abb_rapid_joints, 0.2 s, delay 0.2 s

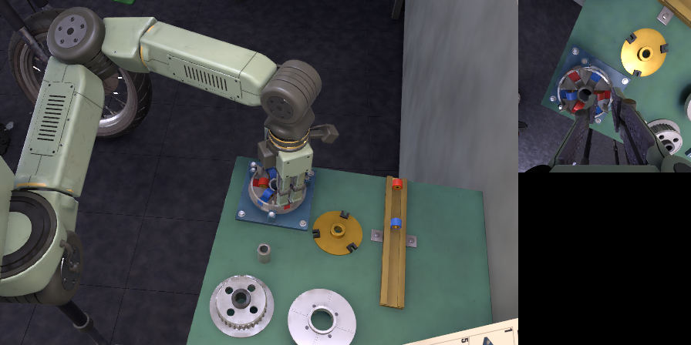R joints -77 111 77 113 66 93 -49, 632 117 939, 0 0 -100, 17 -99 0, 23. Torso joints 596. Base. Camera 509 -369 1694, 9 57 -82, 99 -17 -1
MoveAbsJ [-77.2,110.9,76.9,113.0,65.5,93.2,-48.8], vmax, fine, tool0;
g_MoveTo 23.5;
Set_torso [596.1];
Set_base [0.0,0.0,0.0];

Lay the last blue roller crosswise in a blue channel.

MoveAbsJ [-68.8,111.2,78.3,104.0,66.3,95.5,-59.9], vmax, fine, tool0;
g_MoveTo 30.5;
Set_base [-0.1,0.1,0.0];
